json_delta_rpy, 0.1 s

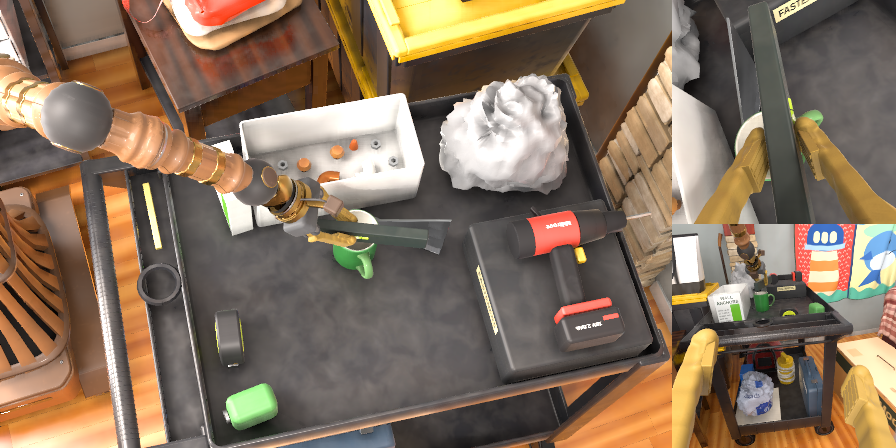R 336 -93 985, 19 98 -6, 92 -20 -33, 100. L 378 722 924, 28 64 -72, 92 -39 0, 19. Camera 959 453 2438, -36 16 -92, 32 95 4

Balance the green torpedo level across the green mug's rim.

{"left": {"position": {"x": -1.5, "y": 0.6, "z": -0.4}, "rotation": {"roll": 0.0, "pitch": -0.1, "yaw": -0.3}, "grip": 0.00}}
